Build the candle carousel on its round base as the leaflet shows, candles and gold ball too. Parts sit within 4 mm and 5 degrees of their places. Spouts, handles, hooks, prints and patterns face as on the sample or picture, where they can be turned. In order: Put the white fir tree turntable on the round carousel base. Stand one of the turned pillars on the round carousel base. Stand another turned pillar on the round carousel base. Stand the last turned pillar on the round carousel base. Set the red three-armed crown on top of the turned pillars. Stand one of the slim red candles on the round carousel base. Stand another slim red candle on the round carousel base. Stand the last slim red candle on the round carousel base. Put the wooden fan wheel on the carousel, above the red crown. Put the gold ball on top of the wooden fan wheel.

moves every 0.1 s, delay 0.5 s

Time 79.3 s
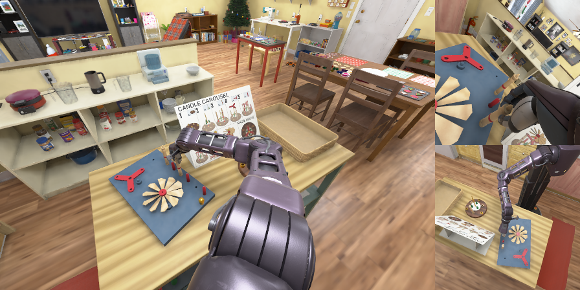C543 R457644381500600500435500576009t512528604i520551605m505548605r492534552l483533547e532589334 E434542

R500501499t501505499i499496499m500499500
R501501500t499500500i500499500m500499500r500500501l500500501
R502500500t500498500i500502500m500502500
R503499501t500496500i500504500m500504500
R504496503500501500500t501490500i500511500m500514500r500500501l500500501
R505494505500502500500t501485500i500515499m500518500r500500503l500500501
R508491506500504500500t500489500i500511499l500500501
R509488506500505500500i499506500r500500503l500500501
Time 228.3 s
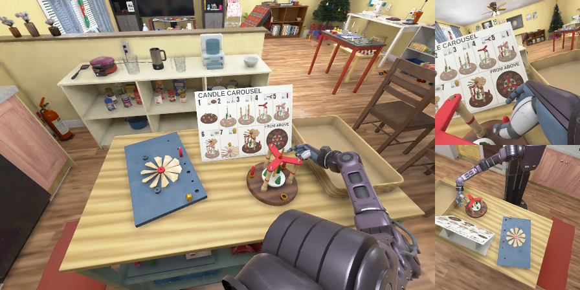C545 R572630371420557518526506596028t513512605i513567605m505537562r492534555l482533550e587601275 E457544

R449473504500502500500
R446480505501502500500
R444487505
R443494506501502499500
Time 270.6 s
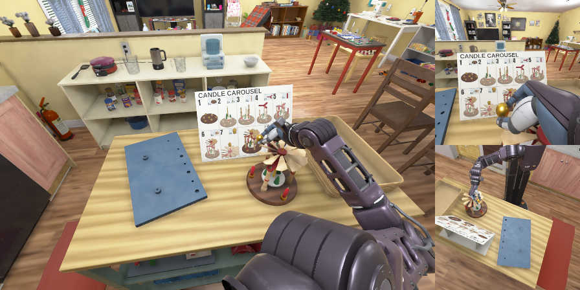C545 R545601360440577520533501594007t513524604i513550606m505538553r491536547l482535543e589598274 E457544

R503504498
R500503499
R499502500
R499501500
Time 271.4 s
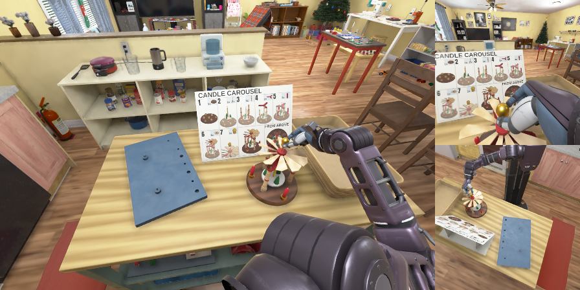C545 R558604357441578523538501593007t513524604i513550606m505538553r491536547l482535543e590599266 E457544

Rt501510498i502489496
Rt500506499i501493498
R498499500t500505499i500494498m500500501r500500501l500500501
Rm500499502r500500502
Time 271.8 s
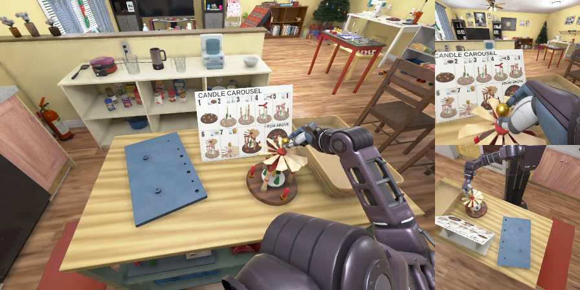C545 R558604357441578523538501592007t514524604i513550606m505538553r491536547l482535543e590599266 E457544

Rr500499502l500499502
R498500500i501494498m500500502
hold
hold
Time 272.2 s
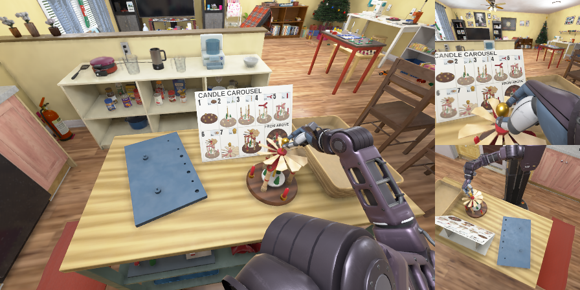C545 R558604357441578523538501592008t514523605i513550606m505538553r491536547l482535543e590599266 E457544

hold
R499502499
R499503498
R498503498
R498503499
R498504499
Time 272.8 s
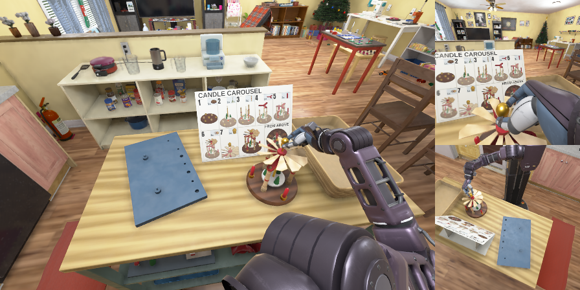C545 R558604357441578523538501592008t514523604i513550606m506537556r491535549l482534545e590599266 E457544

R499505500
R499505500
R499505500
R498505499
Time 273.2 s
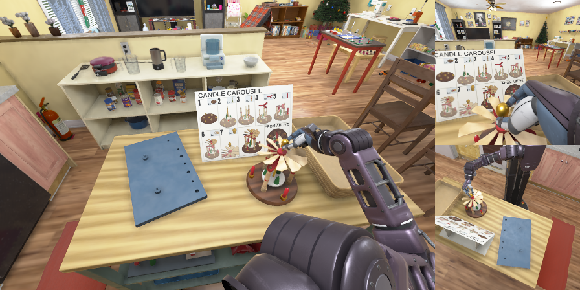C545 R558605357441578523538501592008t514523604i513550606m506537556r491535549l482534545e589600265 E457544

R498505499
R498505500
R499505501t499507499i501493498
Rt499508498i501492497m500500499
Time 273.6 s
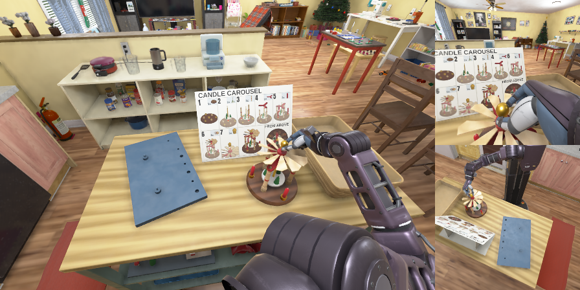C545 R558607357441578523538501593008t514523604i513550606m506537556r491535549l482534545e589601264 E457544

R498500500t500510498i502490497r500501499l501501499
Rt500511497i502490497m500500498
Rm500500498r500501498l500501498
hold
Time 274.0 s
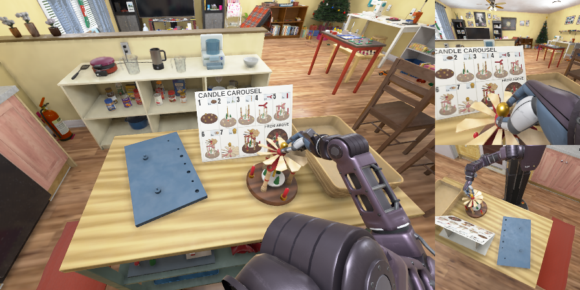C545 R558609357441578523538501593008t514523604i513550606m506537556r491535549l482534545e588602264 E457544

Rt499510497i501489496
hold
Rt500511497i502488496
R499501500t501517495i503484494
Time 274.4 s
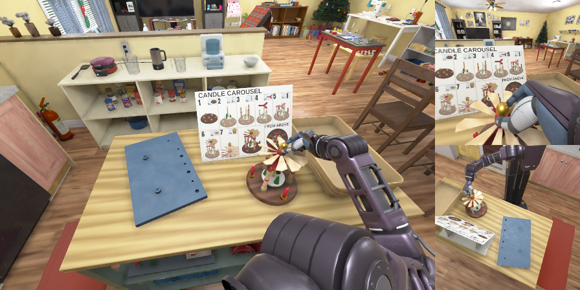C545 R558609357441578523538501592007t514524605i514550606m506538554r491536548l482535544e588602264 E457544

R499502500
R499503500t500513496i501487495
R498504500t500515495i501485494
R498503500t501516495i503484493
R498501501500498500500t501517495i503483493
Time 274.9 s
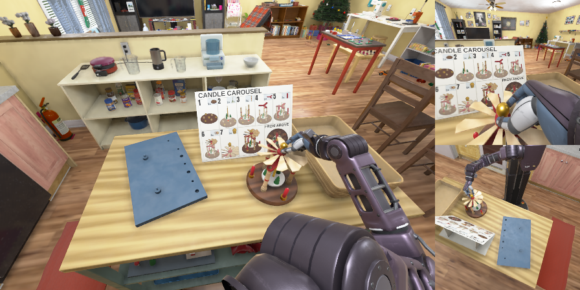C545 R558609357441578523538501592007t514524604i514549605m506538553r491536547l481535543e588602264 E457544

R498500501499495500500
R499499501499492500500t500518494
R499499501500491500500
R499499501501490500500
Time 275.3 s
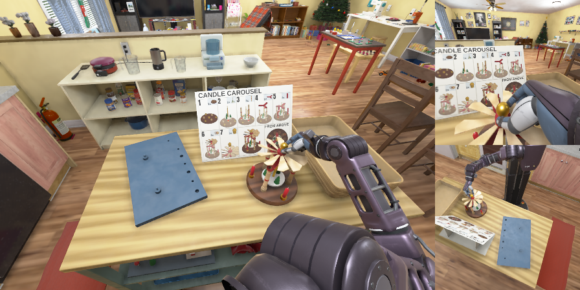C545 R558609357441577523538501592007t514524604i513549605m506537553r491536547l481535543e588602264 E457544

R498499501500492500500t501514496i503486495m500500499
Rt500509498i501491497
Rt500508498i501492497
Rt501508498m500500501
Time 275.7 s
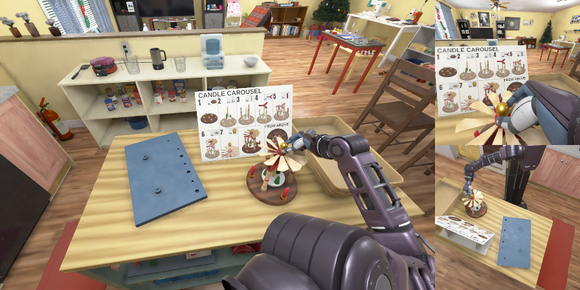C545 R558609357440578518531502595007t514524604i513549605m506537553r491536547l481535543e589600265 E457544

hold
hold
R499500500500503500500
R499500499500506500500
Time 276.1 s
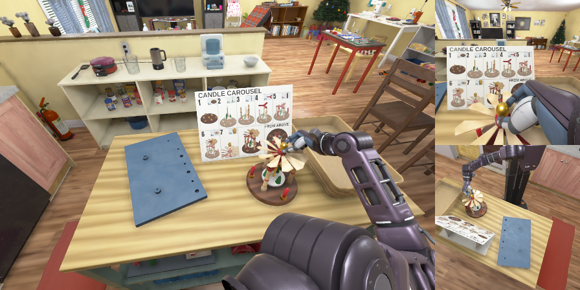C545 R558609357438577513523501597007t513524604i513550605m506537552r491536547l481535543e590599266 E457544

hold
hold
R498499500500501500500
hold
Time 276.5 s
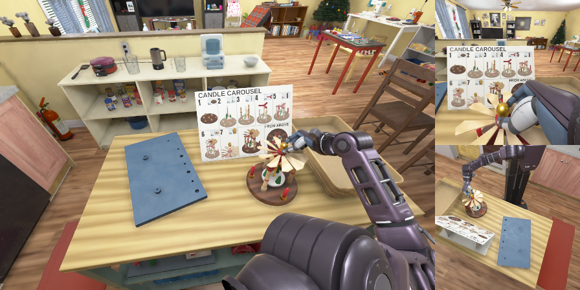C545 R558609357438577514524502597007t513524604i513550605m506537553r491536547l481535543e590599266 E457544

hold
hold
Rt501504499i501496499
R499500500t501500500i500499500
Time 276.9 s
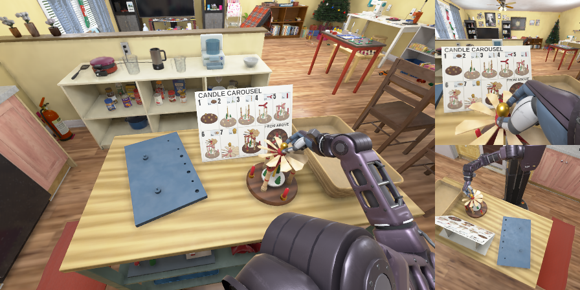C545 R558609357439577517528502596007t513524604i513550605m506537553r491536547l481535543e589600265 E457544

Rt500498500i500502500
Rt500496500i499504500
Rt500490500i500513500m500500502r500500501l500500501
Rm500499504r500499504l501498503
Rt500496500i500508500r500499503l500499503
Rm500500505r500499505l501498503
Rm500500505r500499504l500499504
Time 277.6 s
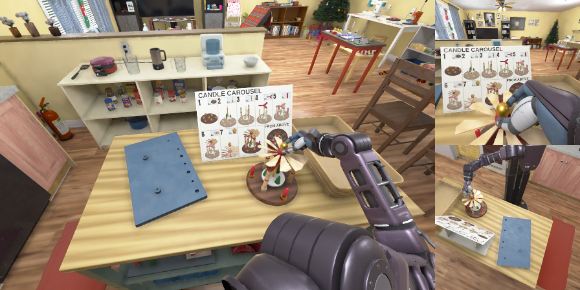C545 R558609357439577517528501596010t513522604i513552606m506538553r491536547l481535543e589600265 E457544

Rr500499504
Rr500500502
R498499500l501500501
Rr500500501
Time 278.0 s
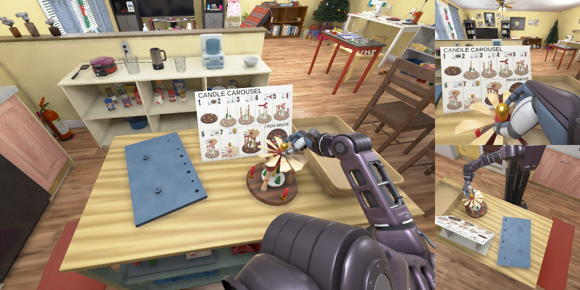C545 R558609357439577517528502596024t513514604i513564606m506537557r491535550l482534546e589600265 E457544

Rm500500501
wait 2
R500497500t500490500i500510500
R501494499
R502489499
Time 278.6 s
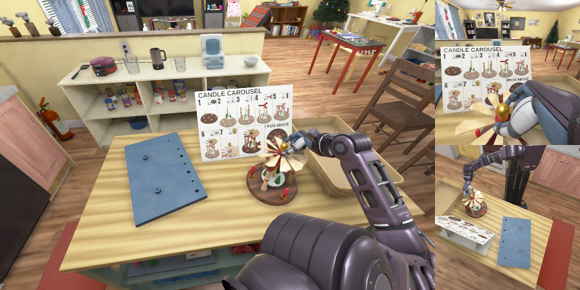C545 R558609357439577517528502596023t513515604i513564606m506537562r492534556l482532550e589600265 E457544

R503485498t500497500
R503485498
R502488498
R501493499
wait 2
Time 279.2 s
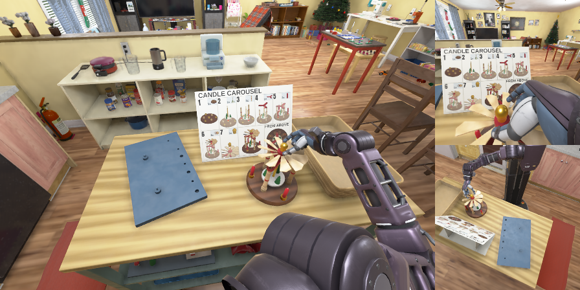C545 R559606357439577517528502596037t513505604i513573606m506537563r492534556l482532550e590598265 E457544

hold
B500500496
B500500486
B500500470
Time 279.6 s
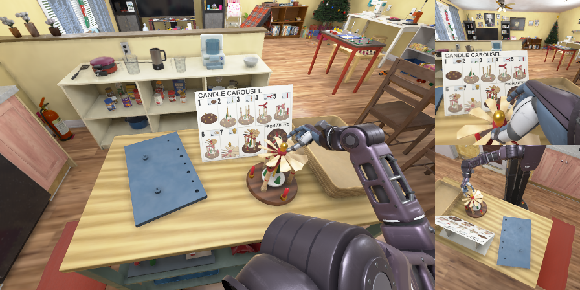C545 R560601356439577517528501596038t513505605i513574606m506537563r492534556l482532550e591597266 E457544

B500500455
B500500443
B500499435
B500499430
B499500429
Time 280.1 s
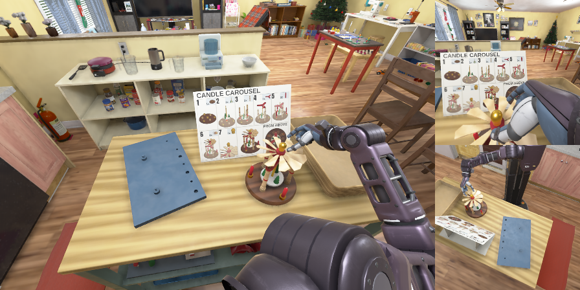C545 R561602356439577517528502596038t513505605i513574606m506537563r492534556l482532550e592597265 E457544

B499500432
B500500440
B500500450
B500500462
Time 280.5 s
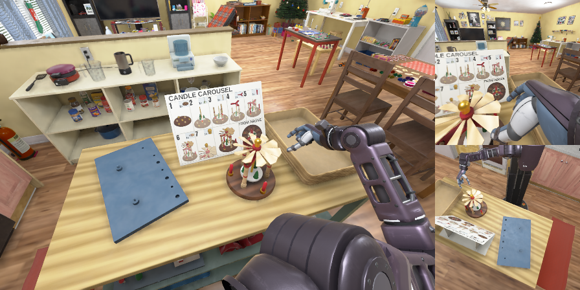C545 R560601356439577517528501596038t513505605i513574606m506537563r492534556l482532550e593597264 E457544

B500500477
hold
hold
hold
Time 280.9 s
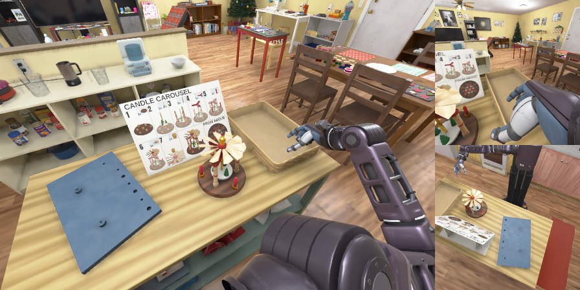C545 R560601356439577517528501596038t513505605i513574606m506537563r492534556l482532550e592597265 E457544

hold
hold
hold
E512500
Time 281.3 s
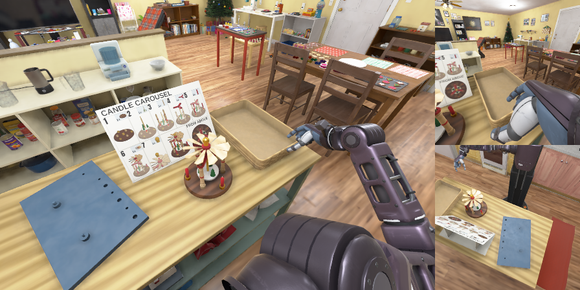C545 R560601356439577517528502596038t513505605i513574606m506537563r492534556l482532550e591597266 E457544

E538499
E570499
E592498
E595499
E577499
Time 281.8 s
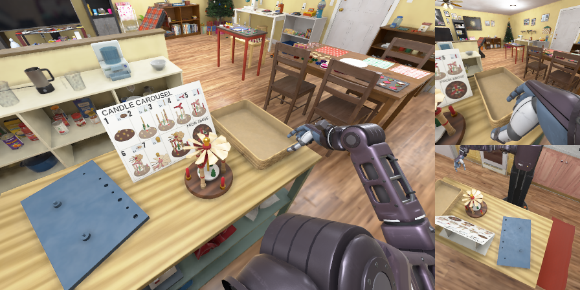C545 R562601355439577518529501596038t513505605i513574606m506537563r492534556l482532550e592597265 E457544

hold
hold
hold
hold
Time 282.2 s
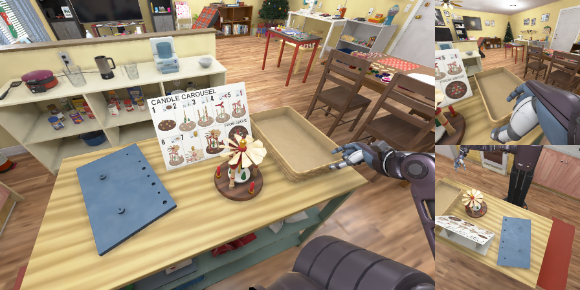C544 R605602324450577539563502578038t513505605i513574606m506537563r492534556l482532550e599597228 E479544

hold
hold
hold
R493499505501499500500
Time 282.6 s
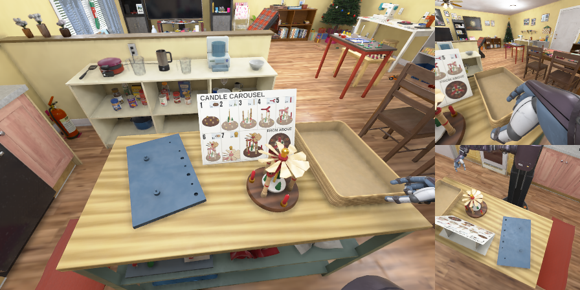C544 R615602311455577544571502570038t513505605i513574606m506537563r492534556l482532550e598597217 E486544

R487499510501498501500
R480499516503496503500
R474499522504494504500
R466499527506491505500
R462499530506489506500
R464500527505490506500
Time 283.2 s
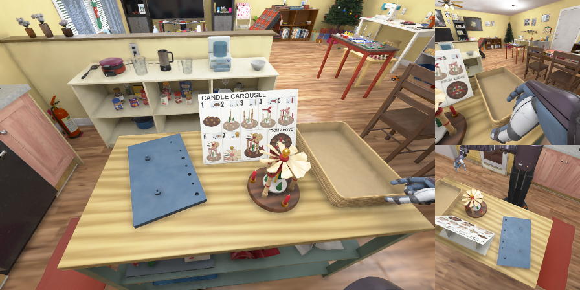C544 R612601313454577545570501571038t513505605i513574606m506537563r492534556l482532550e598597219 E486544

R470501522504493505500
R478502515503495503500
R484502510502497502500
R490501506
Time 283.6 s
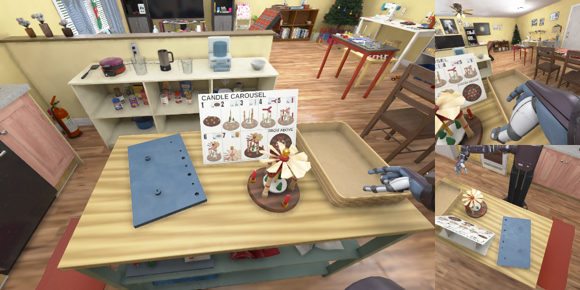C544 R600601323444570544562501579038t513505605i513574606m506537563r492534556l482532550e599600225 E486544

R494500504501499501500
hold
hold
hold
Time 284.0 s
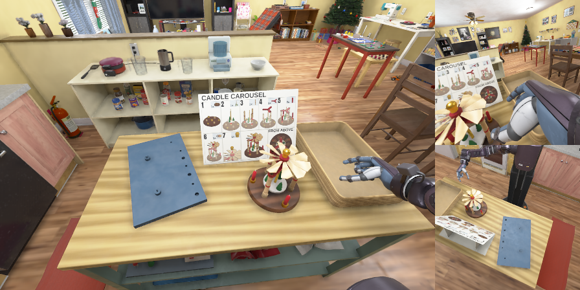C544 R591602329437565542555500583038t513505605i513574606m506537563r492534556l482532550e599602230 E486544

hold
hold
R499500499
hold
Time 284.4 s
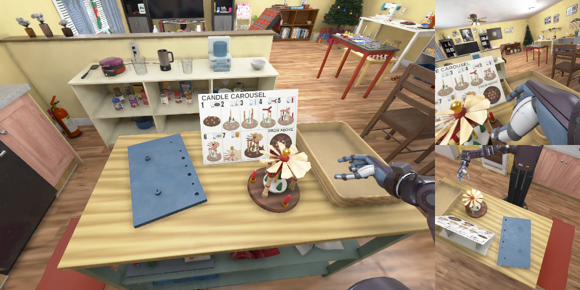C544 R589602330436564542554500584038t513505605i513574606m506537563r492534556l482532550e599602231 E486544

hold
hold
hold
hold
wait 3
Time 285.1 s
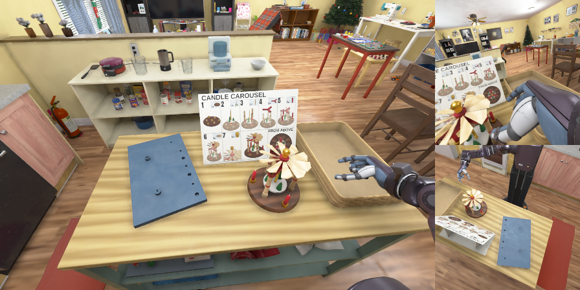C544 R589602330436564542554500584038t513505605i513574606m506537563r492534556l482532550e599602231 E486544

hold
hold
hold
hold
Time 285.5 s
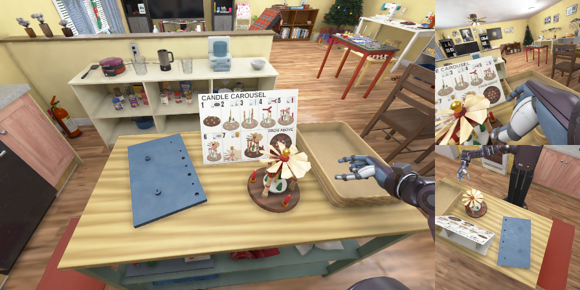C544 R589602330436564542554500584038t513505605i513574606m506537563r492534556l482532550e599602231 E486544

hold
hold
hold
hold
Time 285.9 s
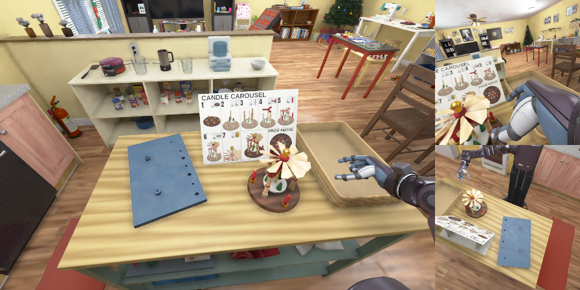C544 R589602330436564542554500584038t513505605i513574606m506537563r492534556l482532550e599602231 E486544

done
